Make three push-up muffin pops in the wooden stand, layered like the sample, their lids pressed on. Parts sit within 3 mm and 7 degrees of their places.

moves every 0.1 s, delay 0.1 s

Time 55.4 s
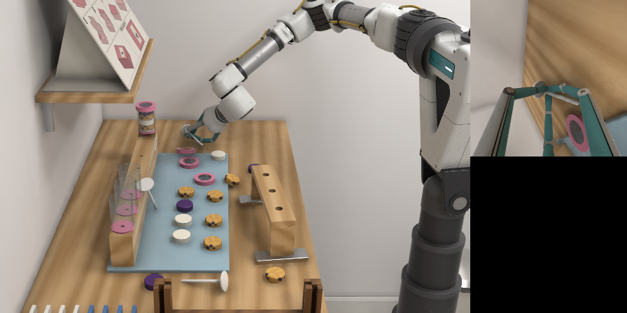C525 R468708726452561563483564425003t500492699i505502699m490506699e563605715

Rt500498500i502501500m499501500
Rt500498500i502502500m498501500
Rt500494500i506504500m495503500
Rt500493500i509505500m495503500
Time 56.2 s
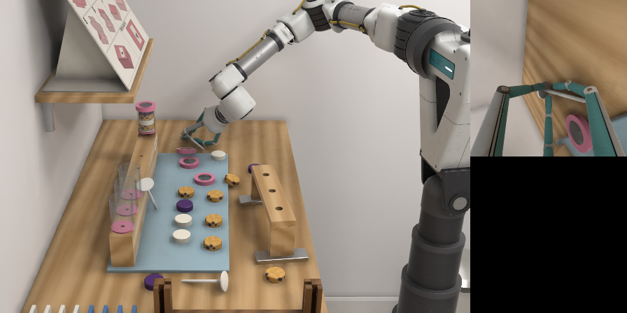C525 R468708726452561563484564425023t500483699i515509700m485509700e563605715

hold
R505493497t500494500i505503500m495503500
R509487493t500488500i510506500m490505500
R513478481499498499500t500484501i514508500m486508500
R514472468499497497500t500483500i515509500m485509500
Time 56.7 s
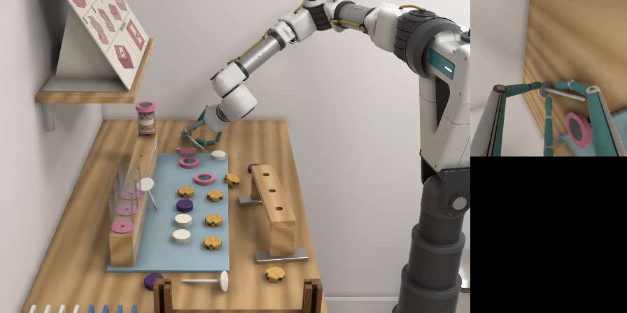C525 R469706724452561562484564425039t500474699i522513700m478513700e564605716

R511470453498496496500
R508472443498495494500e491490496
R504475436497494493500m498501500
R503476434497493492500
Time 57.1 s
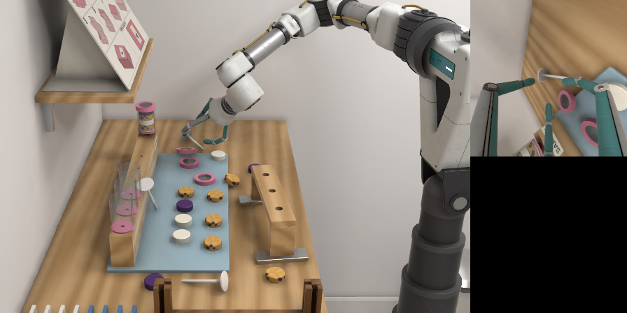C525 R473697709452565558491563423067t500460699i534520700m465520700e566603717

R502477433497492492500
R501478433496492492500
R500480433496492491500e471489481
R498480433496492491500e470485478
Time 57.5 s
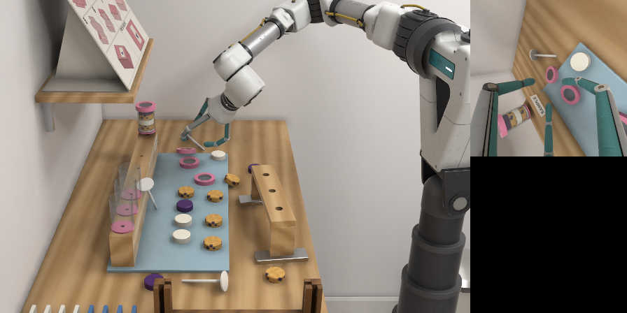C525 R473691686453572551503560420068t500459699i534520700m465520700e558599712

R497480433496491490500
R497480433496491490500
R496480433495491490500
R495481433495490490500e470489470
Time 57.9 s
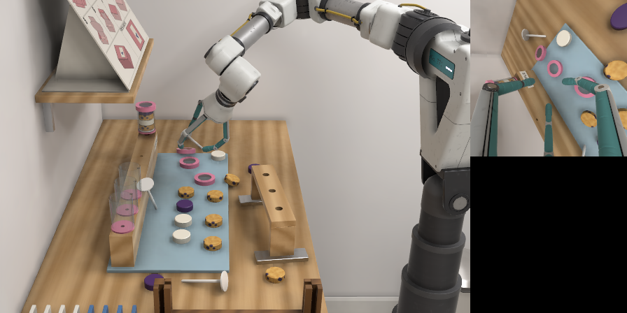C525 R472685663457579544518555418068t500459699i534520700m465520700e547595704

R493481433495490490500e471488469
R492481433495490490500e471488466
R491482433495490490500
R490483434495490490500
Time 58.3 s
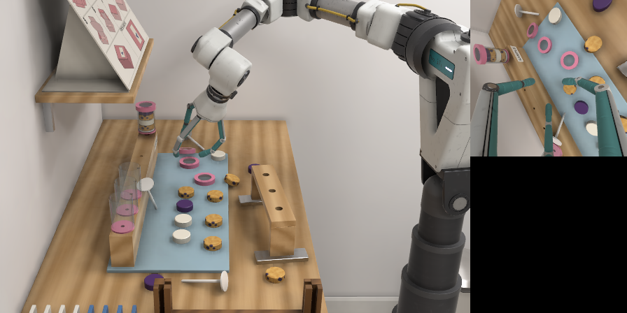C525 R470680641462586534533547418068t500459699i534520700m465520700e536590693

R489483434495490490500
R487483434495490490500
R486483434496490490500
R483483434496491490500
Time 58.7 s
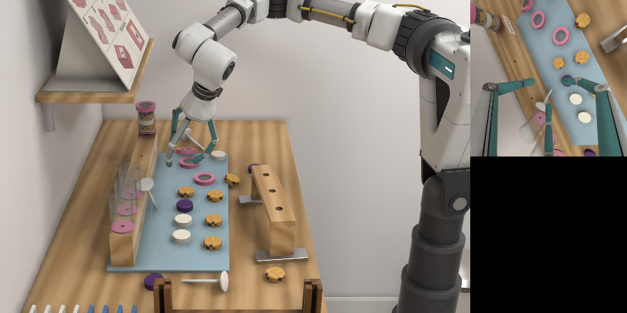C525 R466675618470592526548538421068t500459699i534520700m465520700e527589679

R481484434496491491500e478497449
R480485435495491491500
R477486436495491492500
R475486437496492492500
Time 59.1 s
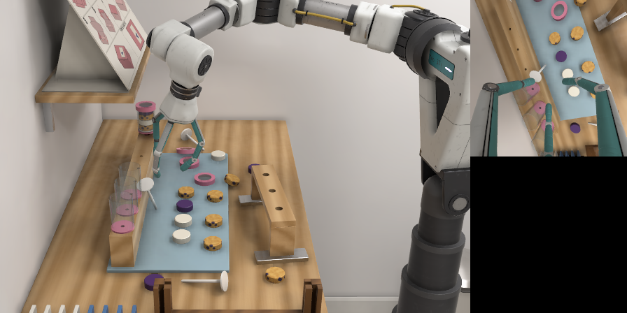C525 R459670596478596519560528425068t500459699i534520700m465520700e519588661

R471487438496493493500
R468487439496493494500
R466489444497494495500
R465492451497494495500
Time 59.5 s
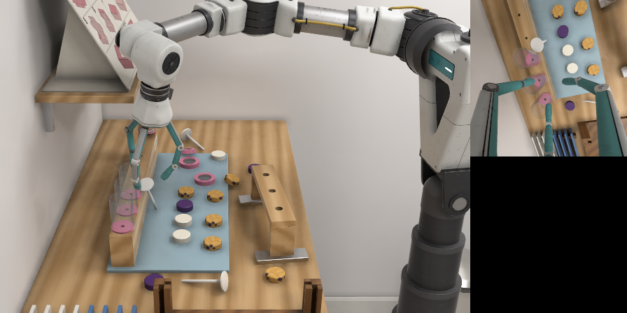C525 R450666575486598513568519429068t500459699i534520700m465520700e514589640

R470495464498496497500
R478498477498497498500
R488499490
R495499497
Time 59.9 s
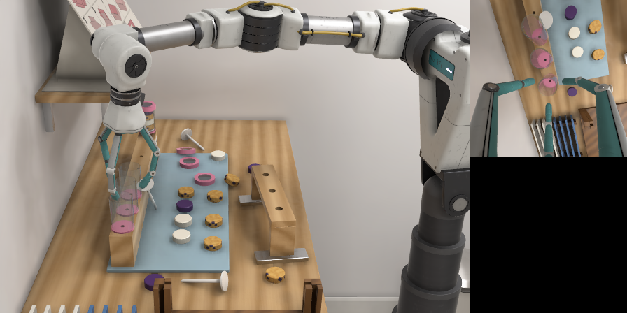C525 R440665562491599510572514432068t500459699i534520700m465520700e514592617

hold
hold
hold
R501504500
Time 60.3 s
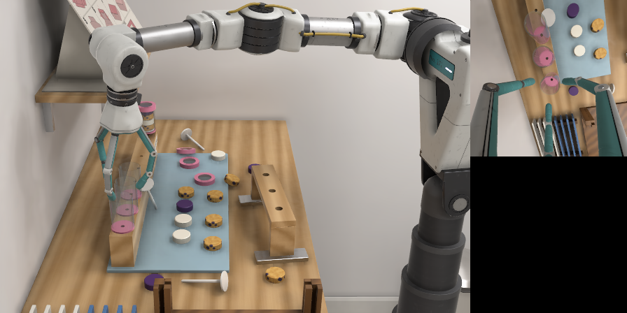C525 R439665562490599509573514433068t500459699i534520700m465520700e514593614

R501511500
R501519501
R501524501
R501524501
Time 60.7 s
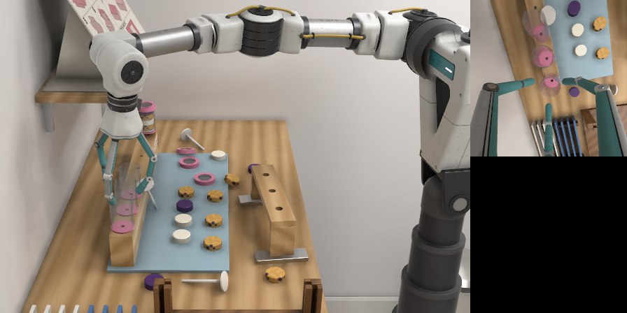C525 R439669563490599509573514433068t500459699i534520700m465520700e514595615

R502520500
R502512499
R502505499
hold
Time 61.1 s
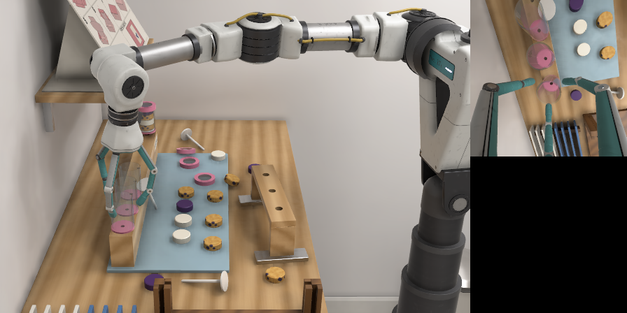C525 R439676563490599510573514433068t500459699i534520700m465520700e514598615

Rt500502500i497498500m502498500
Rt500508500i493495500m507496500
Rt500512500i489493500m511494500
Rt500511500i495497500m509495500
Rt500505500i495497500
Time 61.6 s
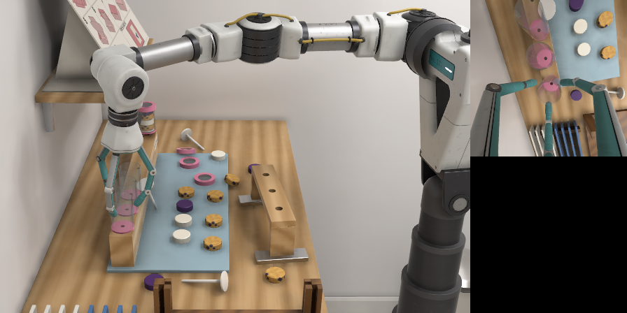C525 R439676563490599509573514433053t500467699i528516700m471517700e514599615

Ri494497499m504497499
Rt500507498i487492496m511493497
Rt500512496i481489494m517490494
Rt500514496i481489494m519490494
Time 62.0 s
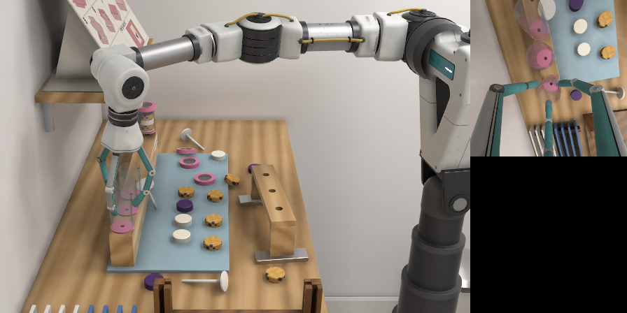C525 R439676563490599509573514433048t500470700i526515700m473515700e514599615

hold
hold
R502495499
R502491499
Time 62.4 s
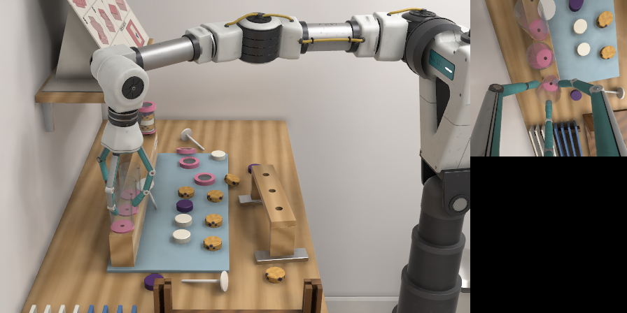C525 R439676563490599509573514433046t500471699i525515700m474515699e514599615

R501486499
R502484500
R504483500
R507484500
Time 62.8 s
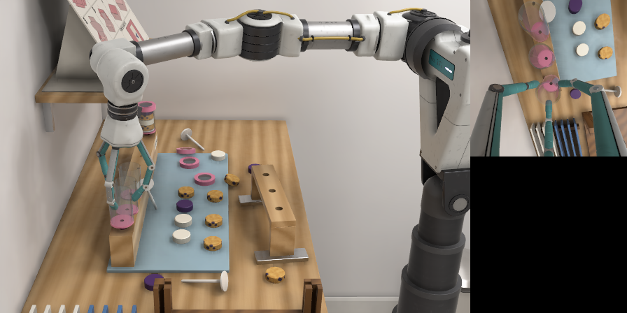C525 R439672563490599509573514433046t500471699i525515700m474515699e514597615

R512485501
R517486501
R529486502
R542486504
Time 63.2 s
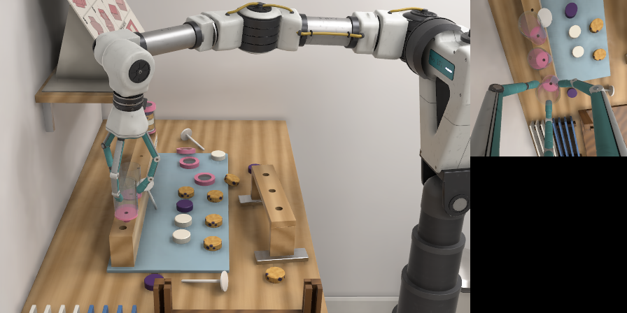C525 R443668563490599509573514433046t500471699i525515700m474515699e513594619

R556486506
R564488507
R569491507
R570493506
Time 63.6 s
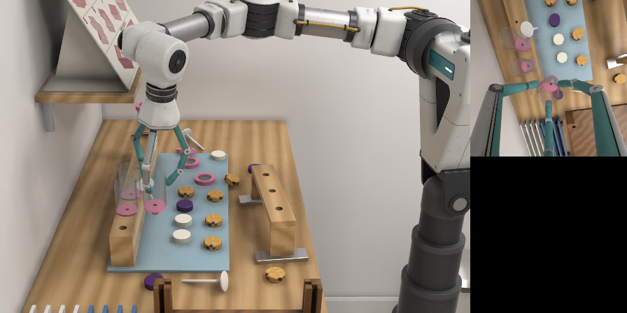C525 R460664565489599509572514433046t500471699i525515700m474515699e513589633

R570495506
R570496506
R570497506e505493523
R570498506
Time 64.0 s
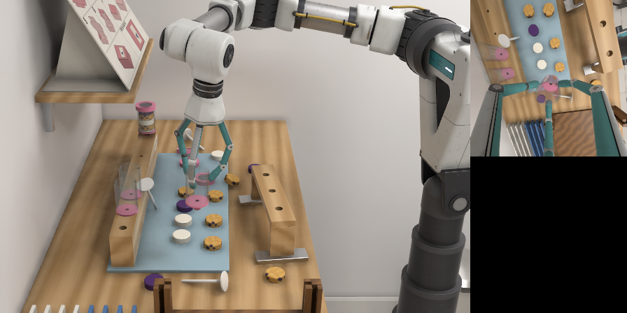C525 R483662567489599509572514433046t500471699i525515700m474515699e515587645

R570499506
R569500506
R566502506
R561504506
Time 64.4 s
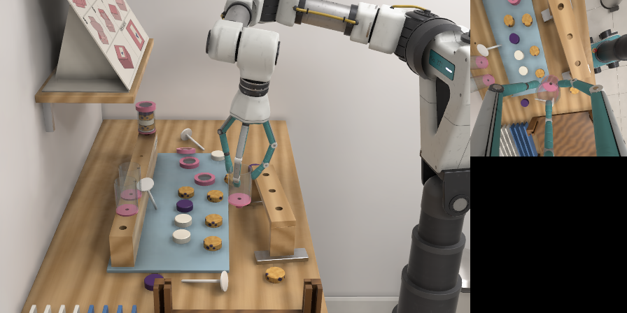C525 R503662569489599509572514433046t500471699i525515700m474515699e516584651

R547505504
R532506503
R517504501
R508502500
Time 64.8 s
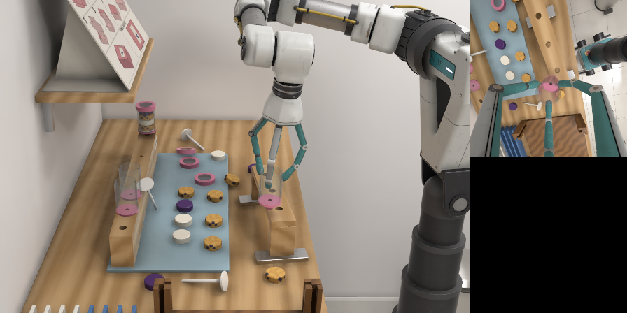C525 R521664571489599509573514433046t500471699i525515700m474515699e516585652

hold
hold
hold
R504500504
R507501509
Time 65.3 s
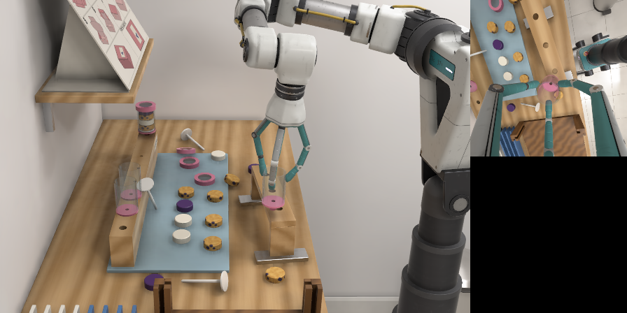C525 R522665572490599509573514433046t500471699i525515700m474515699e516585652

R511503517499500500500
R512505521
R510507517499500499500
R507508510
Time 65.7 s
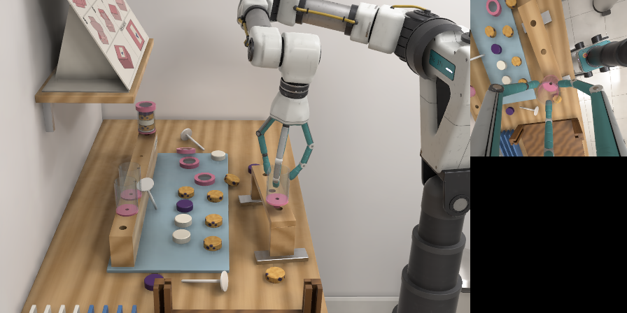C525 R525666577490599508573513433046t500471699i525515700m474515699e517586657

R504506503
Re501500504
hold
hold
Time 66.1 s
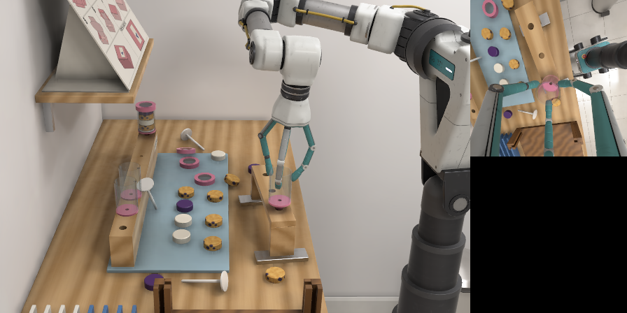C525 R526668579491599508573512432046t500471699i525515700m474515699e518587660

R501499499
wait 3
R500500500
R500501499
R500503499
R501503499
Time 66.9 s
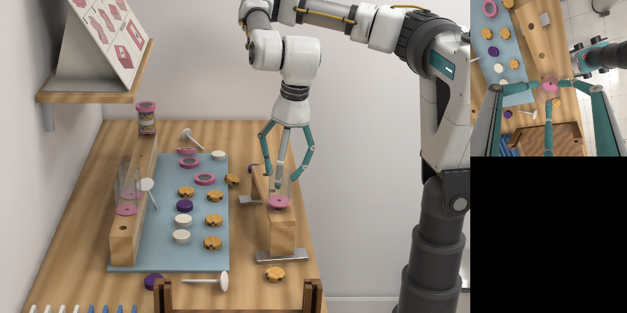C525 R526668579491599508573512432046t500471699i525515700m474515699e518587660

R502503499
R502502499
hold
hold
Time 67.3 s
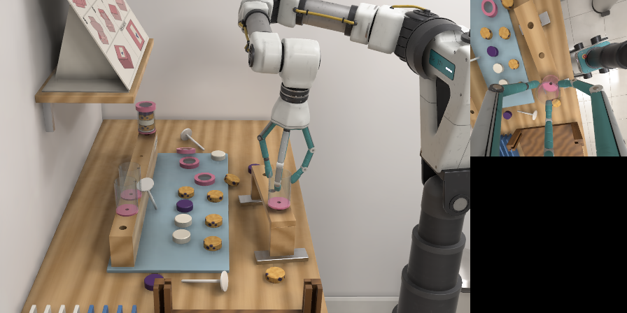C525 R526670579491599508573512432046t500471699i525515700m474515699e518588659

hold
R501502499
R501504499
R501507499
R501507499t500509498i486491496m513492496
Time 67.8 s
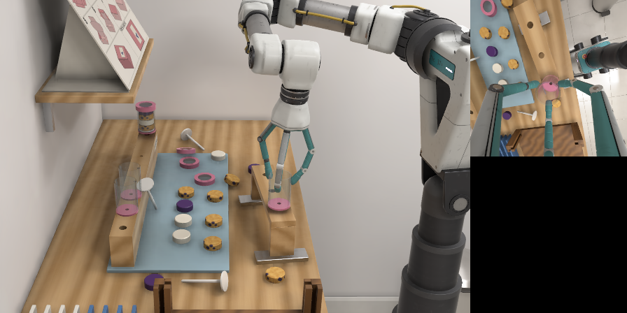C525 R526671579491599508573512432046t500471699i525515700m474515699e518588659

Rt500503499i495497499m505497499
Rt500499500i501500500m499500500
Rt500499500i501501500m499501500
Rt500499500i501501500m499501500
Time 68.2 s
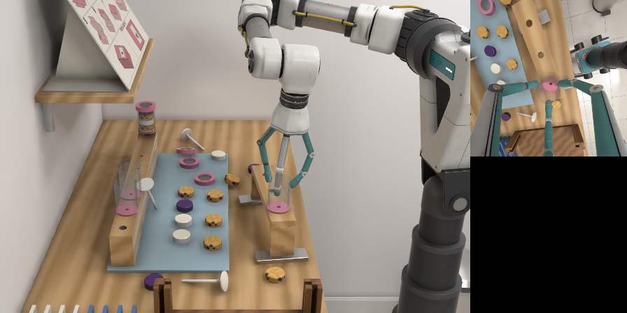C525 R526673579491599508573512432048t500469699i526515700m474515699e518589659

Rt500498500i502501500m498501500
Rt500494500i506503500m495503500
Rt500492501i507504500m494504500
Rt500495501m495503500
Rt500498500
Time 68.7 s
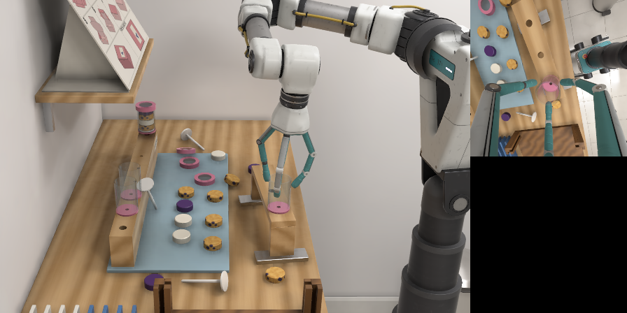C525 R526673579491599508573512432061t500463699i532518700m469518699e518589659

hold
hold
R501492499t500499500
R501483499t500502500i497499500m502498500
R498466496499502500500t500508500i492496500m507496500
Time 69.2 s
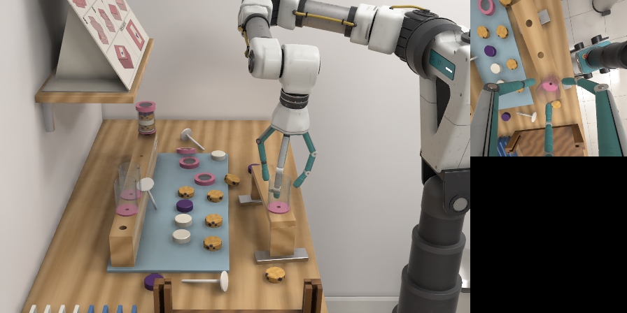C525 R526672579491599508573512432066t500461699i534520700m466520699e518589659

R493457491498505498500t500511500i489494500m510494500
R481469478496509496500t500511500i489493500m510494500
R469492464494512494500t500511500i489494500m510494500
R461518456493515492500t500502500i496498499m503498499
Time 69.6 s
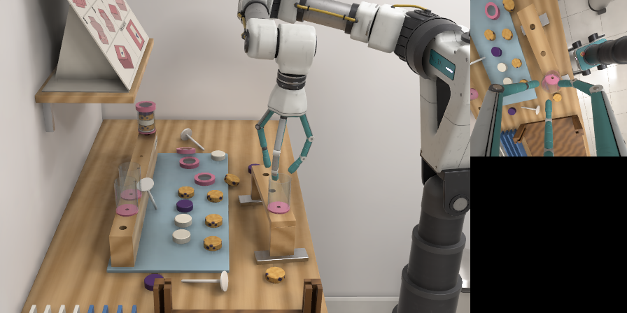C525 R523661576493600506570509429044t500472699i524514700m475514699e518584659

R459533454492518492500t500507498i491495497m509495497e490528475
R462542456491519492500t500503500i498499500m503498500
R464546457491520492500t500503500i496497500m504498500
R466548459491519492500t500506499i492495498m508496498
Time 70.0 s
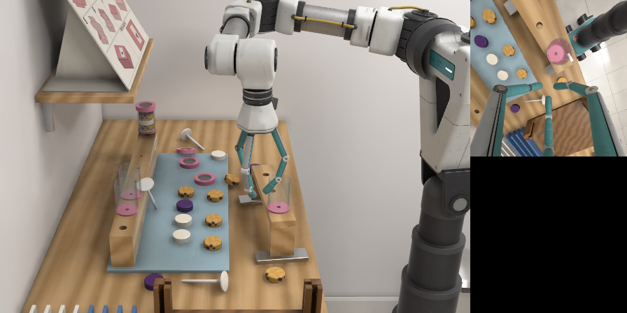C525 R511669561503600499555497417024t500480698i515509698m484509698e515592650

R466550461491519492500t500499501i501500501m499501501
R469550463492517493500t500504499i497498499m504498499
R473548467493515494500t500497501i506504502m495503502
R480539474494510496500t500499501
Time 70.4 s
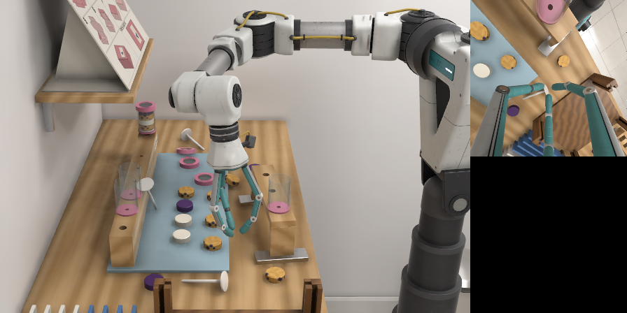C525 R500686547512598487535484408020t500482699i513507699m486508698e513606642

R487529482496507498500
R494515490
Ri501500500
hold
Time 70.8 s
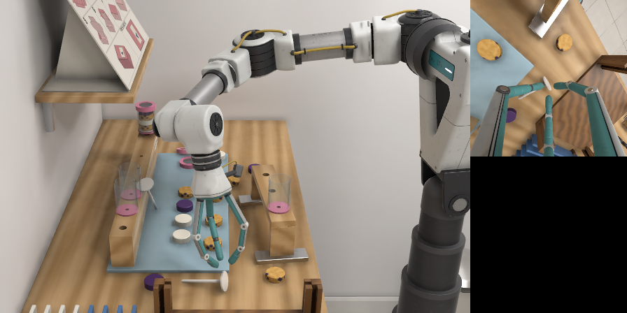C525 R494697540515597481525478406026t500480700i516510700m484510699e513614636

hold
hold
R501503500
R501508500
R501514500
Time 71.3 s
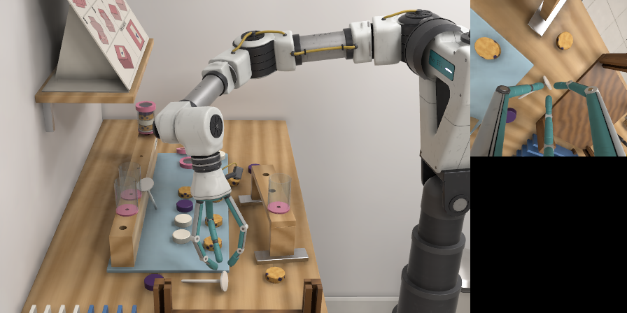C525 R494697540514597481524478406026t500480700i517510700m484510699e513615636

R501518499
R502517498
R502514498
R502508498
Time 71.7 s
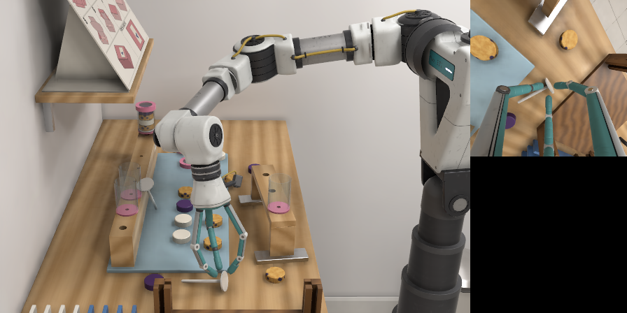C525 R494703540515597481524478406026t500480700i517510700m484510699e514618636

hold
hold
Rt500504500i498499500m502499500
Rt500506500i496498500m503498500
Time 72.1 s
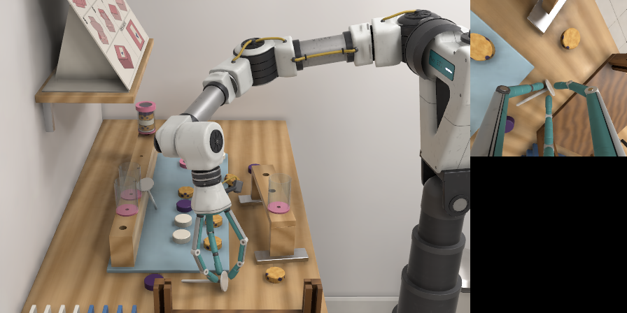C525 R494705539515597481524478406026t500480700i517510700m484510699e514619635

Rt500506500m503498500
Rt500506500i496498500m503498500
Rt500506500i496497500m503498500
Rt500506500i496497500m503498500
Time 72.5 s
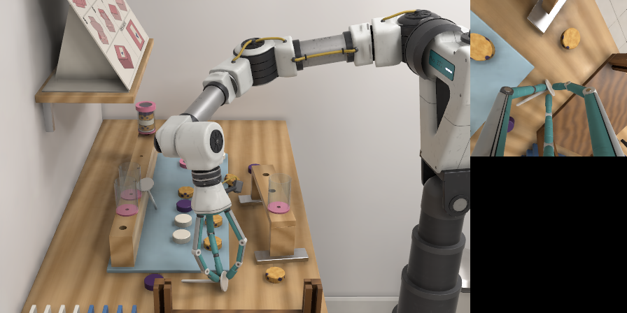C525 R494705539515597481524478406016t500488700i513508699m487508699e514619635

Rt500506500i496497500m504498500
Rt500506500i496498500m503498500
Rt500501500i499500500m504498501
Rm504498500
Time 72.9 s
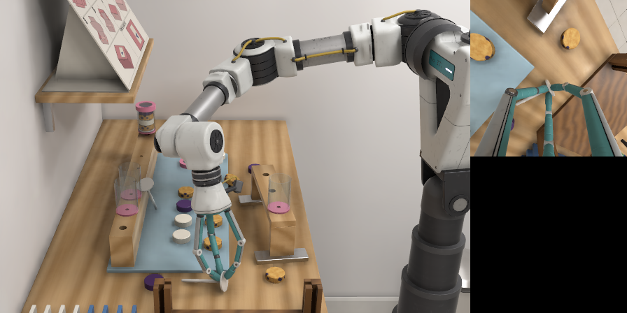C525 R494705539514597481524478406005t500494700i509506700m491505699e514619635

Rt500499499m504498500
Rm505497499
Rt500506498i493496498m505497498
Rt500509497i489494496m509495496
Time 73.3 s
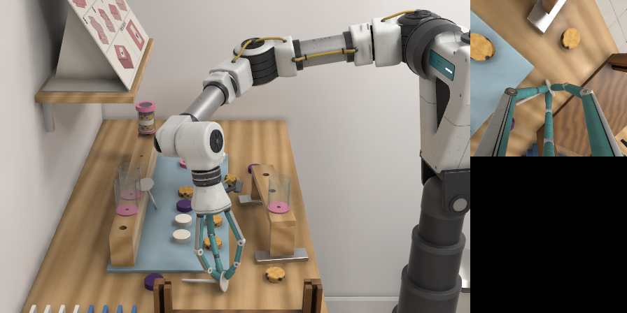C525 R494705539514597481524478406004t500493700i510506700m494503700e514619635

Rt500509497
Ri491494496
hold
hold
R502492500500500499500
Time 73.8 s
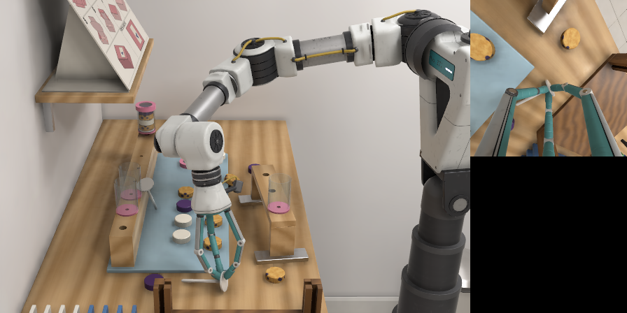C525 R494705539514597481524478406001t500496699i508505700m495503699e514619635

R504484501499500498500
R511471505498501493500
R519462510496501488500
R527454518494502481500
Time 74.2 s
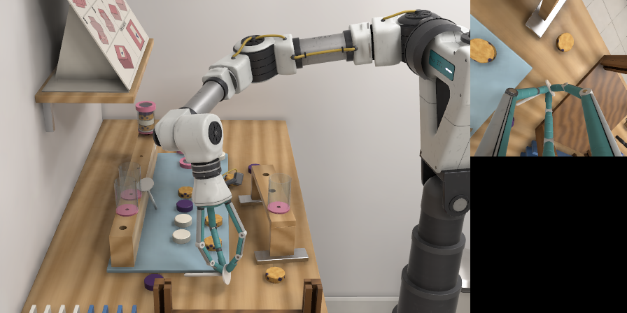C525 R496700540519596479523475406001t500496699i508505700m495503699e514618637

R531449523492503476500
R532447528490503471500
R531446530489503468500
R529446532489503466500
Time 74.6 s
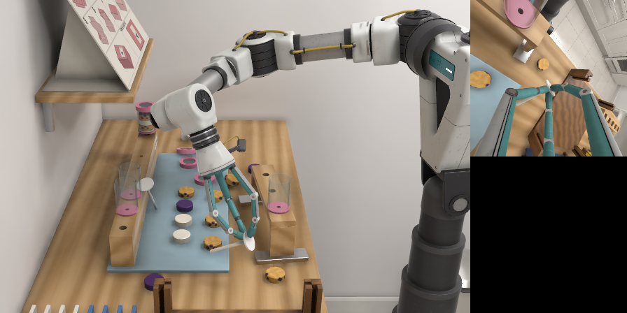C525 R507682548543585470511462408001t500496699i508505700m495503699e515618648

R527447533489503464500
R526447535488503464500
R524448536488504464500
R521451536489503467500
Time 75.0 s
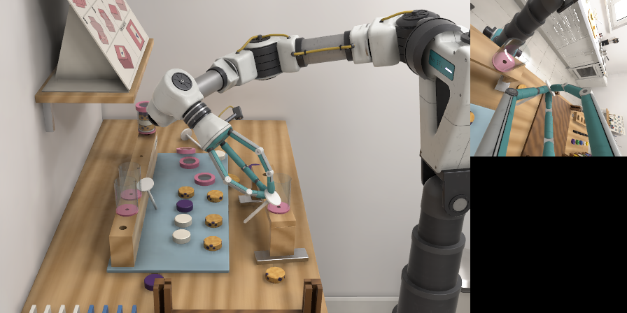C525 R518663558570557457489449414001t500496699i508505700m495503699e520624660

R518454535490503470500
R514460532492502475500
R510465531493502478500
R503475532494501481500
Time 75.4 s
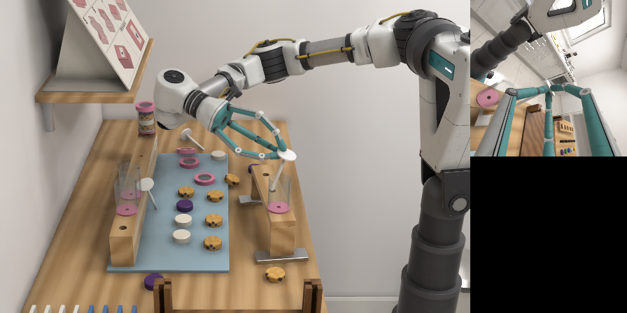C525 R524647568582529450471447420001t500496699i508505700m495503699e526630670

R498485533494501482500
R495499525496501486500
R496509514497501490500
R498511504
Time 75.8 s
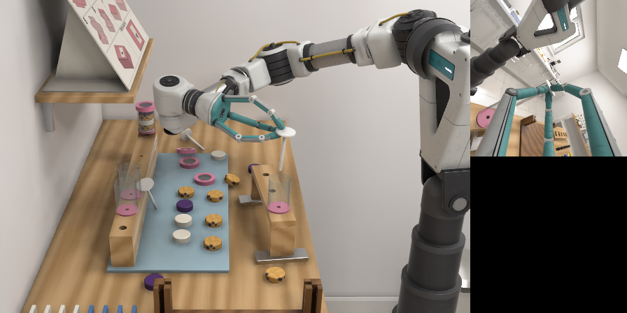C525 R524640580585507447457450425001t500496699i508505700m495503699e530633676

R500507500
hold
hold
R502499499500500500500
hold
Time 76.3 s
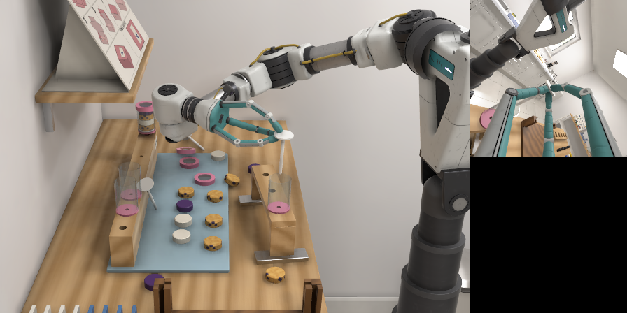C525 R523643580585504447456450426001t500496699i508505700m495503699e531636676

R501502499
R501508499
R501517499
R501528499
R502536499
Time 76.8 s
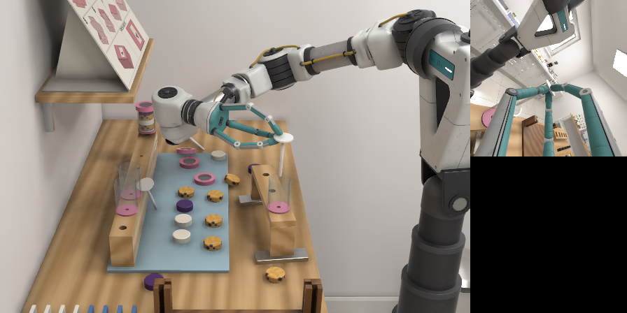C525 R523645580585504447456450426001t500496699i508505700m495503699e531637676

R502541499
R502537499
R501529499
R501518499
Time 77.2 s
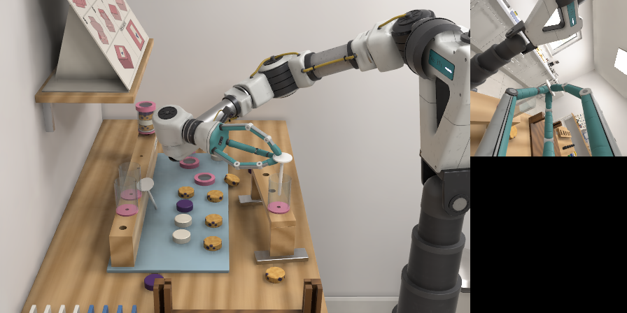C525 R523658580585503447455450426001t500496699i508505700m495503699e532642673

hold
hold
hold
hold
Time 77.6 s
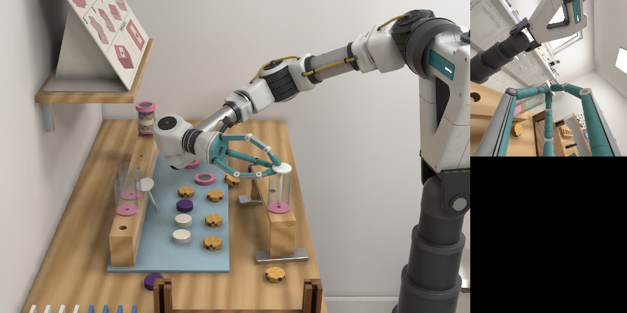C525 R523663580585504447456450426001t500496699i508505700m495503699e532643672

R502501499
R502503500
R502505500
R501505500t500506498i493496497m506496497
R501504499t500502499i498499499m502499499
